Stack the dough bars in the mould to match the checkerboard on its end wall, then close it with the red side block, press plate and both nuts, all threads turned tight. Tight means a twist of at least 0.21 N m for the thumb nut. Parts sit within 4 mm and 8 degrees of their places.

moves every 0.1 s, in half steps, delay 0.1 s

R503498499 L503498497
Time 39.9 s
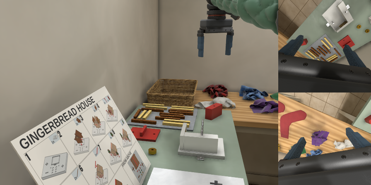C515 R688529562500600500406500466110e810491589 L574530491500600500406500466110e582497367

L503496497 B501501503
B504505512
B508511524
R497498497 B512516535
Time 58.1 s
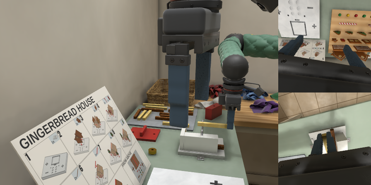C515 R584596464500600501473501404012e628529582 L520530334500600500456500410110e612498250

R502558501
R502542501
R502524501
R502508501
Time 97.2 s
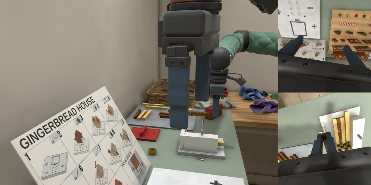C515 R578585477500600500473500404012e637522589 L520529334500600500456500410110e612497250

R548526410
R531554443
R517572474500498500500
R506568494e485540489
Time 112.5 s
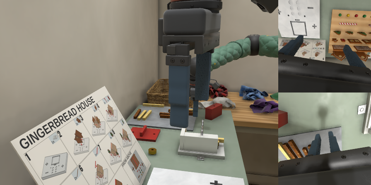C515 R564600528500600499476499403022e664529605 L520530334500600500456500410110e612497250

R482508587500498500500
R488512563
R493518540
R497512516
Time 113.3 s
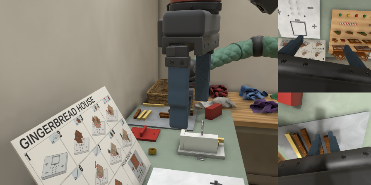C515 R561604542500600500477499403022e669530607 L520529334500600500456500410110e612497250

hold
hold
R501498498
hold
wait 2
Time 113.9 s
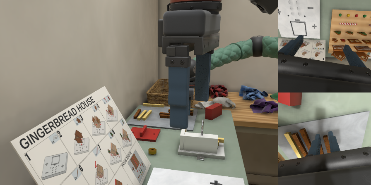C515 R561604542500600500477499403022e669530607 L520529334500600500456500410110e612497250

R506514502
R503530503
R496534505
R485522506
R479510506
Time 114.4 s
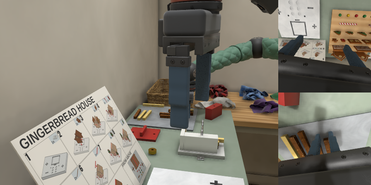C515 R560610543500600499477499403022e667533606 L520529334500600500456500410110e612497250

R479502506502502501500
R486496504
R495496503500500500500
hold
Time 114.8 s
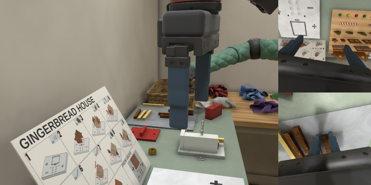C515 R556611543500600500476500403022e665534605 L519530334500600500456500410110e612497250

R501498503
hold
R502498501500500500489
hold
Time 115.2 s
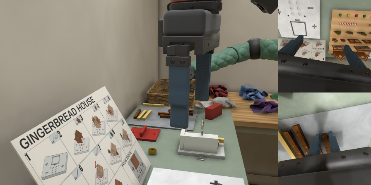C515 R556611544500600500476500403022e665534605 L520529334500600500456500410110e612497250

hold
hold
hold
hold
R503478499
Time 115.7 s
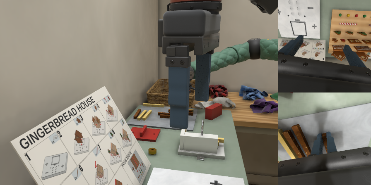C515 R556611544500600500476500403012e665534605 L520529334500600500456500410110e612497250

R506460494
R517446468
R528448440e481478494
R535452417500502500500e476480490
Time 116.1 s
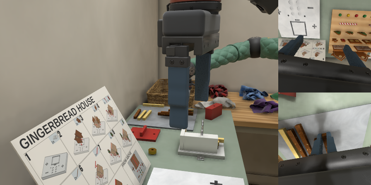C515 R558603539500600500476500403012e664530605 L520529334500600500456500410110e612497250

R540460408e469482486
R542466402
R544466403
R544466405
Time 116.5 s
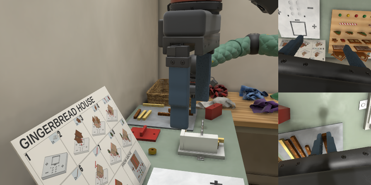C515 R565595520500600500475500403012e659526603 L520530334500600500456500410110e612497250

R544464403
R541466406500502500500e449482471
R542466404
R542466404
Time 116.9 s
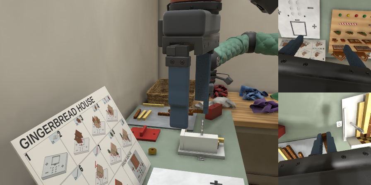C515 R574589500500600501475501403012e651522598 L520530334500600500456500410110e612498250

R542464402
R544474403498502499500
R543488407e436492456
R535522425
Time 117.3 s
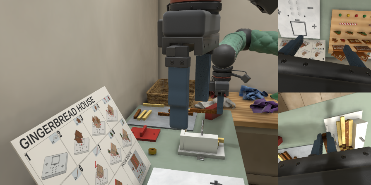C515 R582583480500600500474500404012e639519590 L520529334500600500456500410110e612498250

R522556451
R514576477
R506572494
R504560501
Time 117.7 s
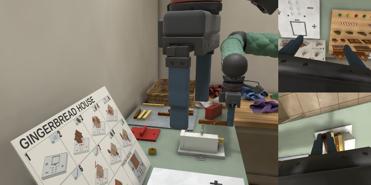C515 R586595471500600500474500404012e633527587 L519530334500600500456500410110e612497250

R504542501
R502522501
hold
hold
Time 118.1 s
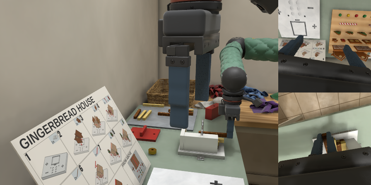C515 R586603471500600500474500404012e633531587 L520529334500600500456500410110e612497250

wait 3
R504496501
hold
hold
R504498501
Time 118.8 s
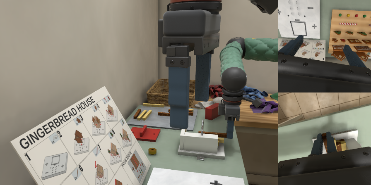C515 R586603471500600500474500404012e633531587 L520529334500600500456500410110e612497250

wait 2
R501506496
R499514491502502501500
R497514491
R495506496
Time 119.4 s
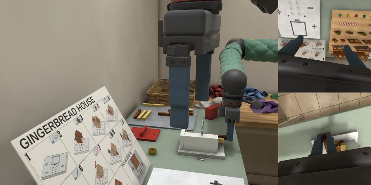C515 R585605470500600501473501404012e631532585 L520529334500600500456500410110e612497250

R487502502e493500496
R481498506e493496496
R479496508
R483498507
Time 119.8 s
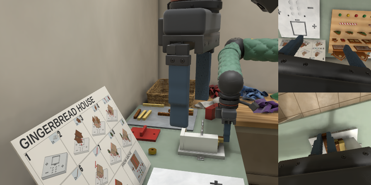C515 R582606470500600501473501404012e631532585 L520530334500600500456500410110e612498250

R485496506
R491498503
R495498503
R499498502499500502510
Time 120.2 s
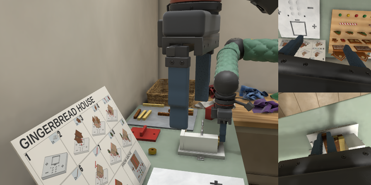C515 R579606471500600501473501404012e630532584 L520529334500600500456500410110e612497250

hold
hold
R502496501
hold
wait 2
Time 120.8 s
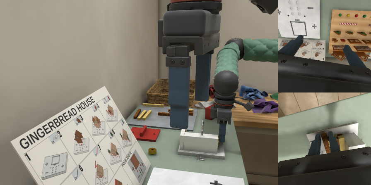C515 R579606471500600500473500404022e631532585 L520529334500600500456500410110e612497250

R516498497500498500500
R531498495
R535498503
R529496514
R515498520
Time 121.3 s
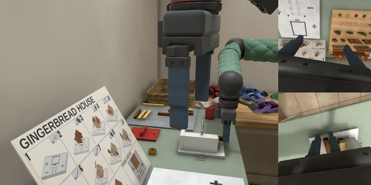C515 R584606471500600500474500404022e633532586 L520529334500600500456500410110e612497250

R500498519
R487498513499500497500
R481496506
R480498504500500500500
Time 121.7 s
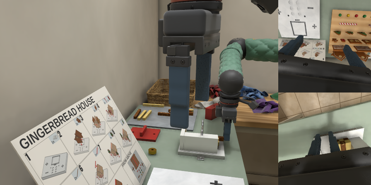C515 R583606474501600500474500404022e635532588 L520529334500600500456500410110e612498250

R482498503
R491498503
hold
hold
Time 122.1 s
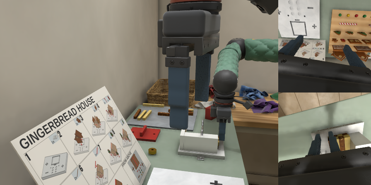C515 R580606475500600500474500404022e634532587 L520530334500600500456500410110e612497250

hold
R507480498
R508462502
R495460534e522476518
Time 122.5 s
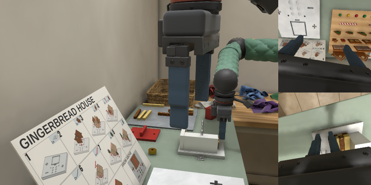C515 R580602475500600500474500404022e634530587 L520529334500600500456500410110e612497250

R479472571499502502500e543482531
R468486597e553490536
R466496605
R465500606
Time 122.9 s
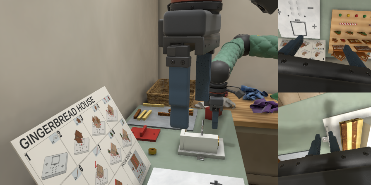C515 R574599492500600500473500404022e646527595 L520529334500600500456500410110e612497250

R465502608
R464500604
R463500606502502501500
R463500606
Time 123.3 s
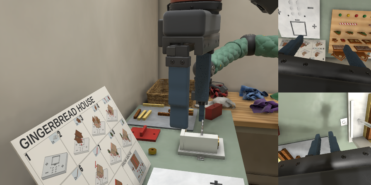C515 R566600514500600500472500404022e657528601 L520529334500600500456500410110e612497250

R466500605e529500514
R465500606e527498513
R467500603500502500500e518500508
R465502602
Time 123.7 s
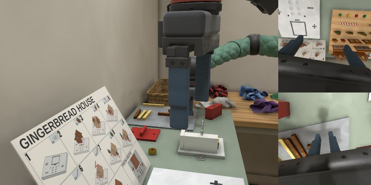C515 R559600535500600500472500404022e664528605 L520529334500600500456500410110e612498250

R470508593
R478514567
R489516541
R496510518
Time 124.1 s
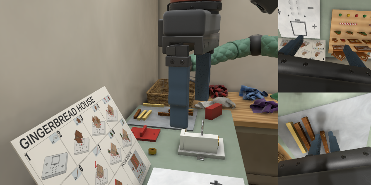C515 R554603550500600500471500404022e666529606 L520529334500600500456500410110e612497250

hold
hold
R502498501
hold
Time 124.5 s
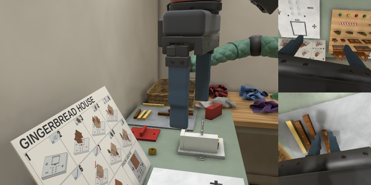C515 R553604551500600500471500404022e666530606 L520529334500600500456500410110e612497250

hold
hold
R502498501
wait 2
R502512501500502500500
R502526501500504500500
R502530501
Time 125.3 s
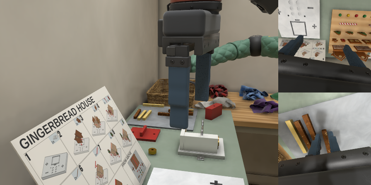C515 R553606551500600500470500404022e666531606 L520529334500600500456500410110e612497250

R502526501
R502516501
hold
R502498501
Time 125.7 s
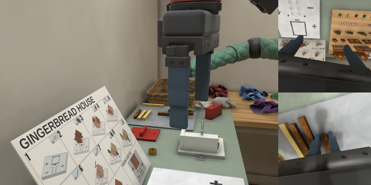C515 R553611551500600500470500405022e665533605 L520529334500600500456500410110e612497250

R504498501499500502489
hold
hold
hold
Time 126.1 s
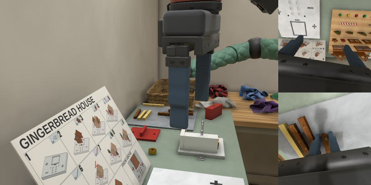C515 R553611551500600500470500405013e666533606 L520529334500600500456500410110e612497250

hold
hold
R503478499
R504456495
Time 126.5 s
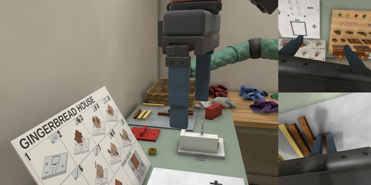C515 R553610551500600500470500405012e666533606 L520529334500600500456500410110e612497250

R509438471e487472494
R519438443500498500500
R526446414
R532464401
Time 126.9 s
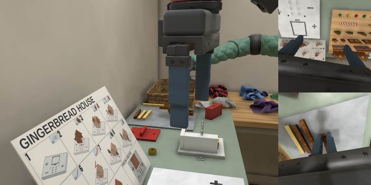C515 R556598540499600500470500405012e664527605 L520529334500600500456500410110e612497250

R532474395501498498500
R532476395
R532478395e451486476
R535478394
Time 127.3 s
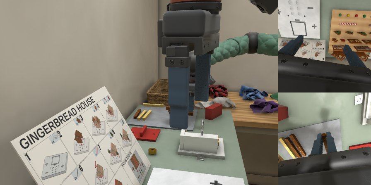C515 R562594519500600501471501404012e657524601 L519530334500600500456500410110e612497250

R535478392
R532478395498498499500
R533478393
R532478395
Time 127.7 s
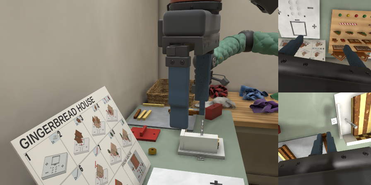C515 R568590496500600500472500404012e646522595 L520529334500600500456500410110e612498250

R532478395e431486452
R532480395500498500500
R534486395
R533502399
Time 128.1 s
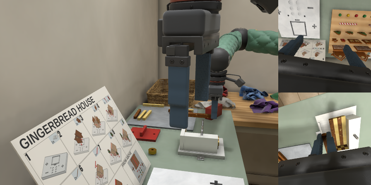C515 R575586474500600501473501404012e633519586 L520529334500600500456500410110e612497250

R526534420
R517562449
R511564478
R506544494
